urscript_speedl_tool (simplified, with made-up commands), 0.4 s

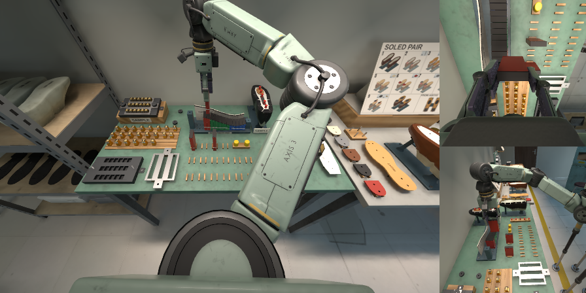R -52 307 528, 0 100 -1, 1 -1 -100, 50. Base. Head 1 50. Camera 542, 0 77 64, 100 0 0

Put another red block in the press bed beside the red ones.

speedl(in_tool([-0.091, -0.094, 0.112, 0.00, 0.00, 0.00]), a=5)
rq_move(160)
set_base([0.000, 0.000, 0.000])
set_head([0.00, 0.00])
